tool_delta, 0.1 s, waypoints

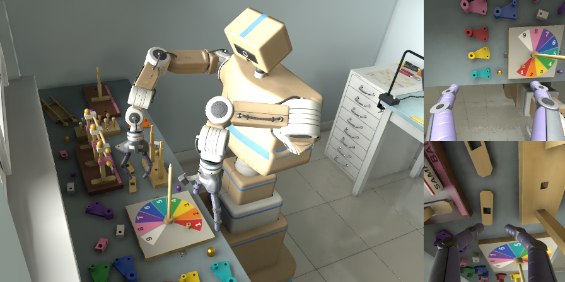R -197 993 1123, 6 95 -30, 98 0 19, 37, tips 0 -27 146, 0 27 147. L 55 792 781, 0 100 0, -42 0 91, 126, tips 0 75 146, 0 -74 147. Base. Camera 1051, 5 58 81, 100 -9 0

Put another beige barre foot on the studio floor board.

R521489493500500500485t500504499i500494498 L500501500500500500500 B500500500
